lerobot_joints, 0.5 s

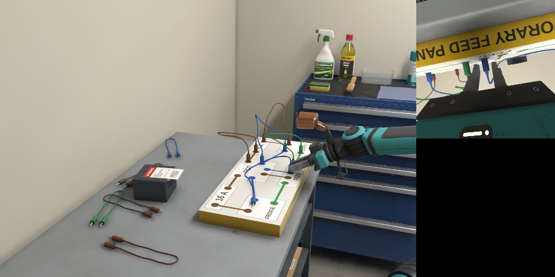R joints 55 -32 141 66 33 -81, 393 -276 65, 82 -30 -48, 34 94 0, 27. Base. Camera 721 1123 703, -3 -93 -35, -100 4 -1
{"j1.pos": 54.7, "j2.pos": -32.1, "j3.pos": 141.0, "j4.pos": 66.2, "j5.pos": 33.2, "j6.pos": -80.9, "grip.pos": 25, "forward.pos": 0.0, "left.pos": 0.0, "turn_left.pos": 0.0}

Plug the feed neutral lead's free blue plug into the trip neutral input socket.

{"j1.pos": 54.8, "j2.pos": -36.0, "j3.pos": 136.0, "j4.pos": 45.7, "j5.pos": 37.4, "j6.pos": -57.1, "grip.pos": 25, "forward.pos": -0.1, "left.pos": 0.2, "turn_left.pos": 0.0}
